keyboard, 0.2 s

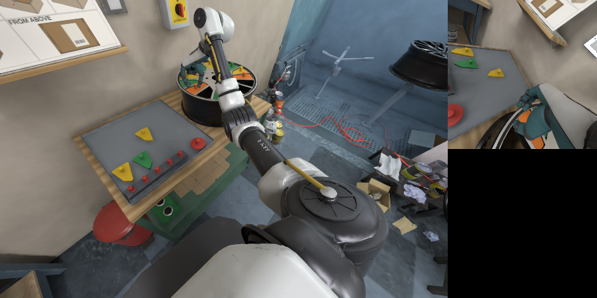R -109 341 597, 0 100 0, -99 0 14, 27, tips 15 26 124, 24 68 126, 6 68 125, -9 40 66, -21 39 60. Base. Head -40 49. Camera 1371, 4 80 60, 100 -5 0

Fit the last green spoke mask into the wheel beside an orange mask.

> a45 f12 s24 q4
